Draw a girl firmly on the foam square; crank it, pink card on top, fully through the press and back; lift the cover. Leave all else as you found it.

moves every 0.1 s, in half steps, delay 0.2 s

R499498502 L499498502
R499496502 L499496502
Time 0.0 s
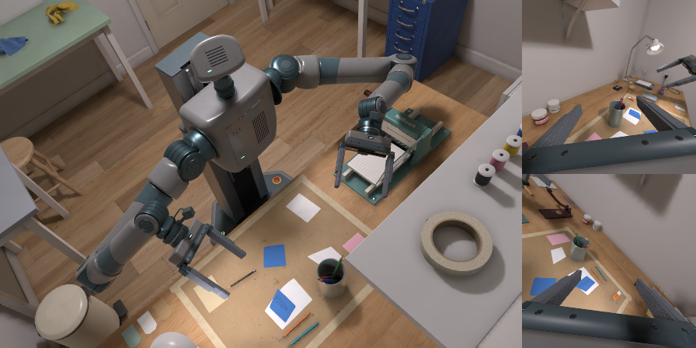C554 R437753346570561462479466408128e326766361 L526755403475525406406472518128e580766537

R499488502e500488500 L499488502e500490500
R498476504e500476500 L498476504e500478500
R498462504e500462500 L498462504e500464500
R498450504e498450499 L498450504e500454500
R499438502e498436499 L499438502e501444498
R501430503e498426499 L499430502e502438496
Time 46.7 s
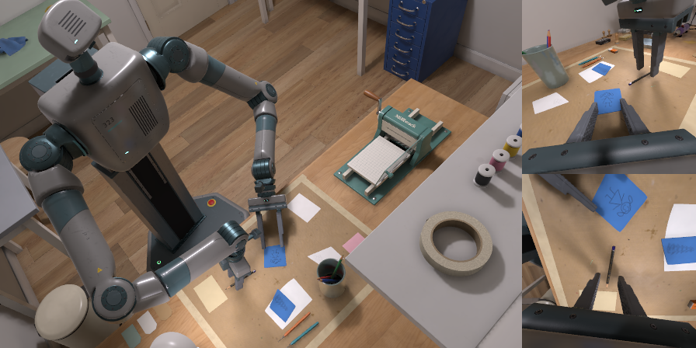C554 R421814365482598488552499414057e366728325 L453816393503552415400500496052e449776535

R458428448491492446500 L499472496510500499500
R458430446492490442500 L500478492521500500500
R460434447493492444500e336470453 L498486488532500501500
R462438453492492448500 L500492485540500502500
R469448462492494456500 L499494484549500501500
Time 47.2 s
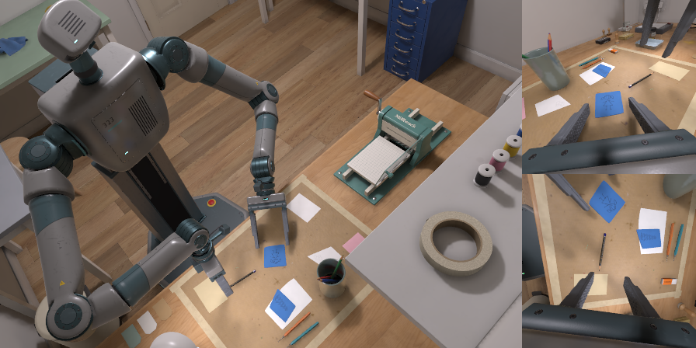C554 R415798356513598483552479417070e343720313 L453813393504556417400500496092e451775533

R476458472496494466500 L501494483553500502500
R484472484497496478500 L499492484555502502500
L502492485555502502500
L500490487555502502500
L500490487555500502500
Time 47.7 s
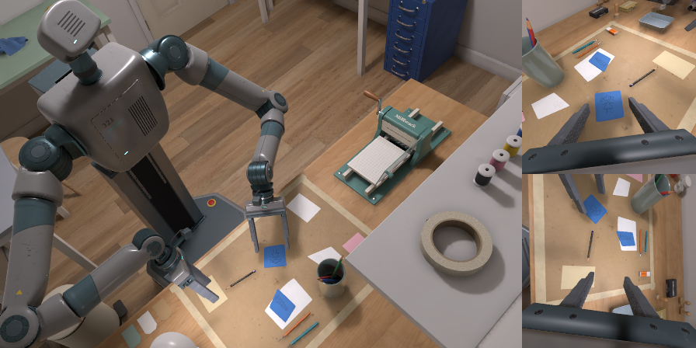C554 R410788349541589481547461421070e317716308 L453812389503579439400500496092e460771514

L501488489555500502500
L501486489551500501500
L500486492542500499500
L500488494534500500500
L499492498521500500500
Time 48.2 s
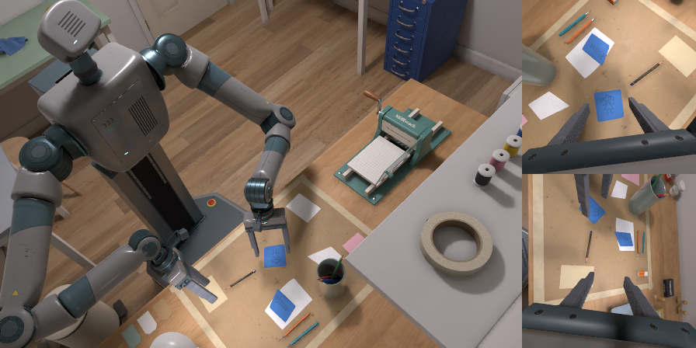C554 R409788348543588481546460421070e315716308 L454810386501596473400500496092e466763487

hold
hold
hold
hold
L501498502500500500500
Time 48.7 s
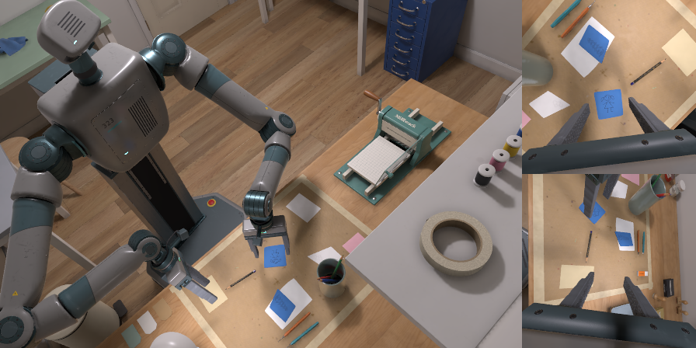C554 R409788348543588481546460421070e315716308 L453809385501599488400500496092e466758476

hold
R501500502
hold
hold
R501498504 L499498503
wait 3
L501514502
L501532502
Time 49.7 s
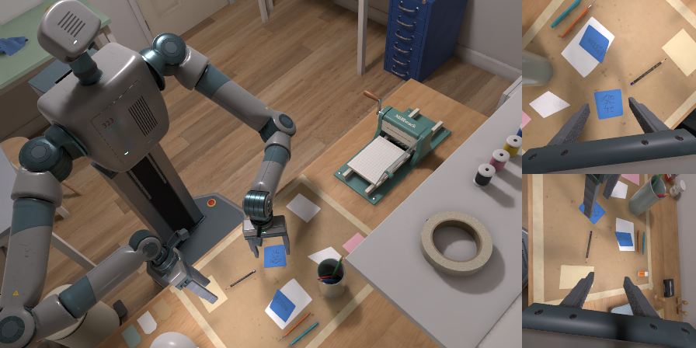C554 R409788348543588481546460421070e316716308 L453809385501599488400500496092e466758476

L502544499
L502548499
L502542499500500500500
L501534502
hold
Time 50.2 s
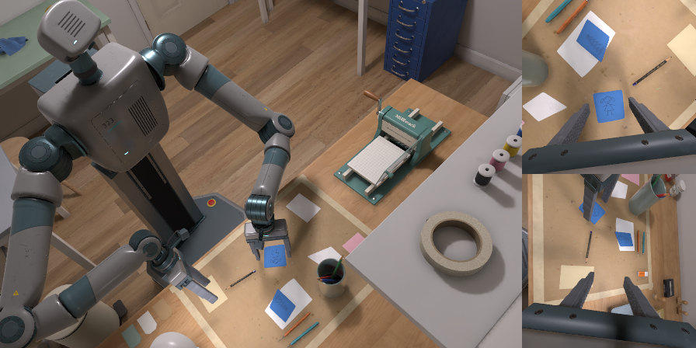C554 R409788348543588481546460421070e316716308 L454815384500599488400500496092e465760476

L499508503500500500472
hold
hold
hold
hold
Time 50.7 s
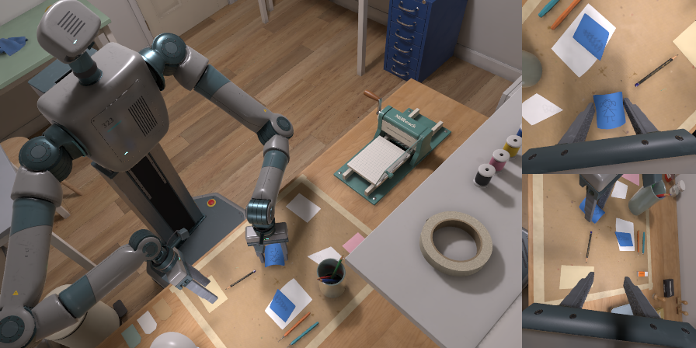C554 R409788348543588481546460421070e316716308 L453819384501599488400500497064e464761476

R501498502
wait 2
L503480503
L506454506
L519422515498494501500
L535406531500488500500
L562418556500480500500
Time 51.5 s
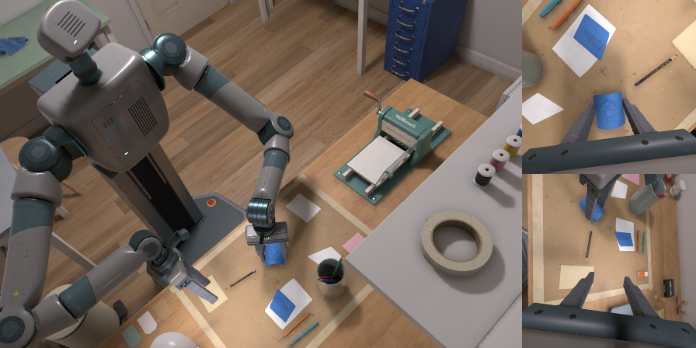C554 R410788348543588481546460421070e316716308 L454817385500599488400500496064e464760476

L584438574500476500500
L604460589500470500500
L609470594501468502500
L612476595503466501500e529482585
L612478595502468499500
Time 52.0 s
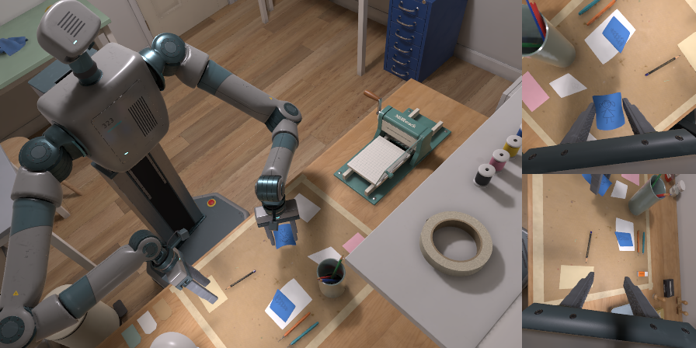C554 R410788348543588481546460421070e316716308 L467802395502599488401500483064e473754486

L612478595502466499500
L612478595502466499500
L612478595500466500500
L614480594499468498500
L614480596499470498500
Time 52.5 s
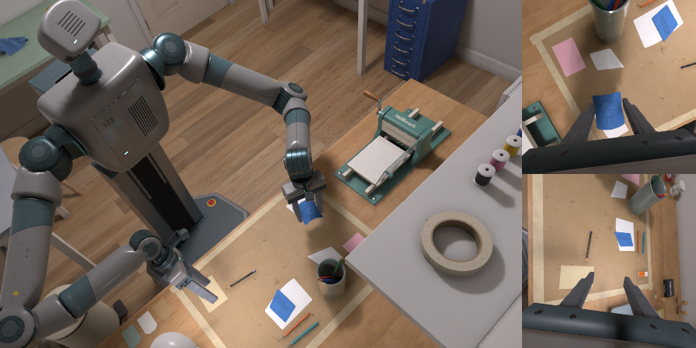C554 R410788348543588481546460421070e316716308 L489798414504599490408500461064e478750504

L614482594499472498500
L614486594500474500500
L614490594499478498500e509474554
L614494594499482498500e506476546
L614498594499488498500
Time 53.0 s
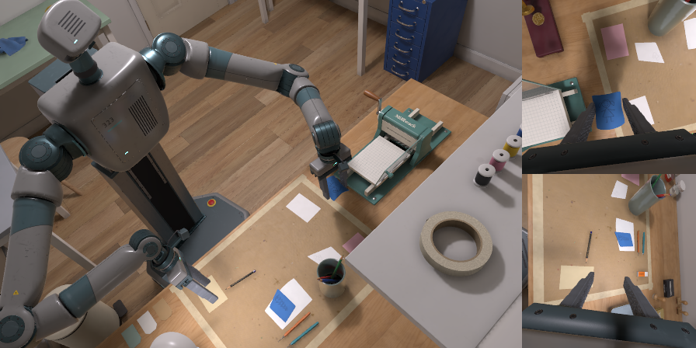C554 R410788348543588481546460421070e316716308 L512795433506599490418500442064e481744519

L615502592499492498500
L615506592
L609508587
L604508583
L585506570
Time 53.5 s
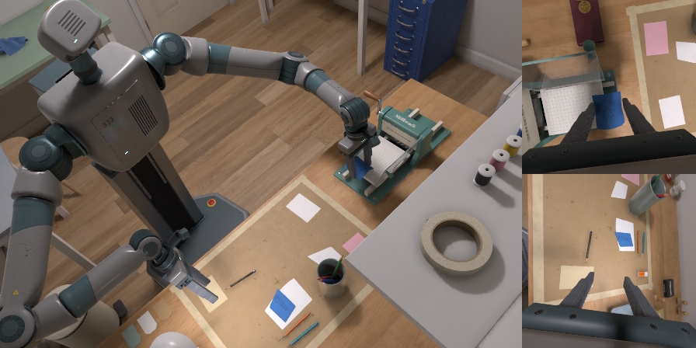C554 R410788348543588481546460421070e316716308 L536795452507599490424499435064e483738528

L565504553
L540500534
L521500519
hold
hold
